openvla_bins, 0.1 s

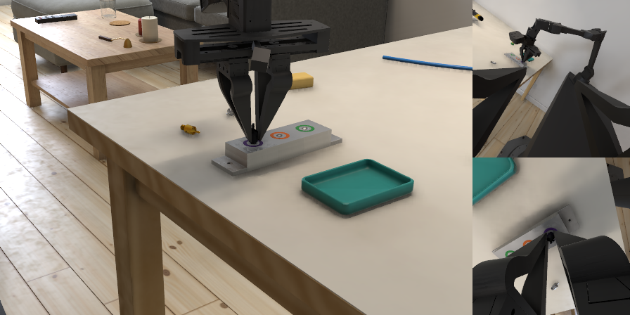R 17 -30 660, 0 92 40, -94 14 -31, 9. L -328 -265 722, 76 37 -53, -58 4 -81, 66. Camera 275, 0 -92 -40

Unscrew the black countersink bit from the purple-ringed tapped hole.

128 128 128 128 90 111 0 128 128 128 128 128 128 255
